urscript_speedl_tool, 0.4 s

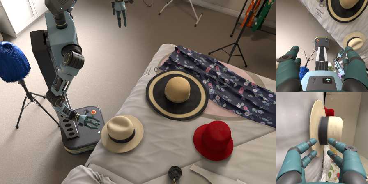R -235 1531 845, 95 6 -31, 6 -100 -2, 27, tips 18 -22 131, 19 22 131, -19 22 131, -19 -22 131. L -80 951 1295, 0 100 0, 32 0 -95, 112, tips 19 66 131, 19 -66 131, -19 -66 131, -19 66 131. Camera 2389, 3 80 60, 100 -4 0

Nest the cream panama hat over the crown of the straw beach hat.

speedl(in_tool([0.000, -0.005, 0.001, 0.00, 0.00, 0.00]), a=5) # right
rq_move(192) # right
set_thumb([0.000, 0.000, 0.000]) # right
set_index([0.000, 0.000, 0.000]) # right
set_middle([0.000, 0.000, 0.000]) # right
set_ring([0.000, 0.000, 0.000]) # right
speedl(in_tool([0.000, 0.000, 0.000, 0.00, 0.00, 0.00]), a=5) # left
rq_move(0) # left
set_thumb([0.000, 0.000, 0.000]) # left
set_index([0.000, 0.000, 0.000]) # left
set_middle([0.000, 0.000, 0.000]) # left
set_ring([0.000, 0.000, 0.000]) # left
